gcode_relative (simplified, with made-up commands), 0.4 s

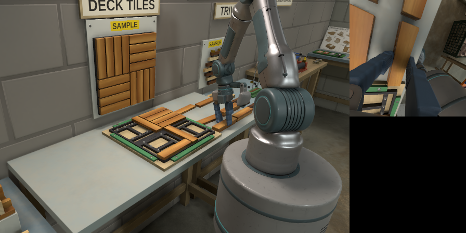R 340 -281 31, -25 0 -97, -97 0 25, 34. Base. Camera -194 740 582, 58 -69 -43, -75 -66 5

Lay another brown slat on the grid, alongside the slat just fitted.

G91 G1 X0.2 Y0.0 Z9.7 A0.1 B0.1 C0.0 S28.2
